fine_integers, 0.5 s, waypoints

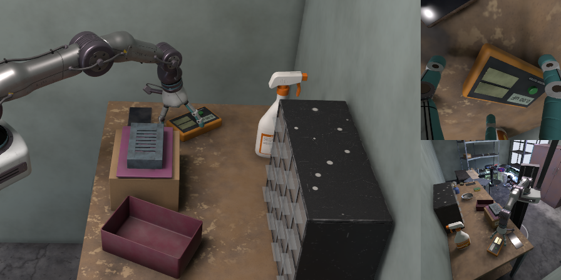R 611 -104 47, 21 -4 -98, 96 -17 22, 119, tips 0 -67 124, 60 35 123, -60 35 123. Camera -407 -1090 1056, 61 51 -61, 68 -73 6
61147,-10391,4729,22699,19066,2051,11930,0,-6652,12373,5992,3459,12324,-6018,3475,12319

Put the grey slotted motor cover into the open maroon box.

58323,-10283,15729,20788,21545,1362,11930,0,-6823,12304,5940,3483,12339,-5989,3496,12330
